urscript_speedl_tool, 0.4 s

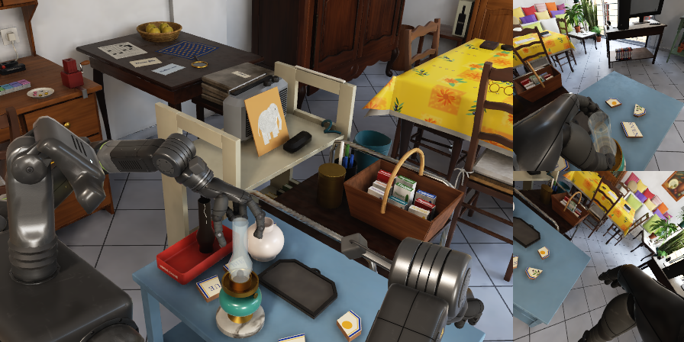R 244 558 484, 0 100 0, 65 0 76, 96, tips 15 -12 123, 21 106 124, 4 106 125, -13 107 122, -28 104 102. L -24 671 847, 19 87 -45, -92 0 -38, 65, tips 15 -7 124, 24 -86 125, 6 -87 125, -10 -40 65, -21 -39 60. Base. Camera 919, 1 51 86, 100 -2 0

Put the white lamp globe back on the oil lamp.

speedl(in_tool([0.000, 0.000, 0.000, 0.00, 0.00, 0.00]), a=5) # right
rq_move(0) # right
set_thumb([0.000, 0.000, 0.000]) # right
set_index([0.000, 0.000, 0.000]) # right
set_middle([0.000, 0.000, 0.000]) # right
set_ring([0.000, 0.000, 0.000]) # right
set_little([0.000, 0.000, 0.000]) # right
speedl(in_tool([0.032, -0.037, -0.161, 0.04, -0.08, -0.09]), a=5) # left
rq_move(82) # left
set_thumb([0.000, 0.000, 0.000]) # left
set_index([0.000, 0.000, 0.000]) # left
set_middle([0.000, 0.000, 0.000]) # left
set_ring([0.000, 0.000, 0.003]) # left
set_little([0.000, 0.000, 0.000]) # left
set_base([0.000, 0.000, 0.000])
